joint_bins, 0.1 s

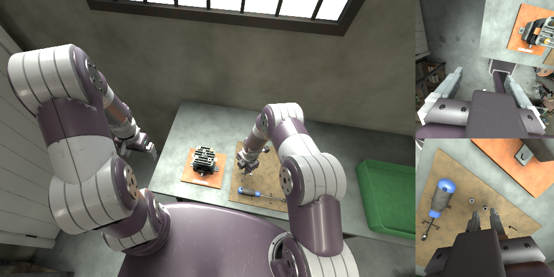R joints -17 58 29 81 0 12 -120, 429 -76 862, 0 0 -100, 69 73 0, 25. L joints 31 2 39 114 0 25 -31, 300 333 1084, -1 0 -100, 0 -100 0, 94. Torso joints 862. Base. Camera 12 16 1725, 54 11 -84, 21 -98 0

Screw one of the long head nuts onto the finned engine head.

128 128 128 128 128 128 128 67 128 128 128 128 128 128 128 255 128 128 128 128
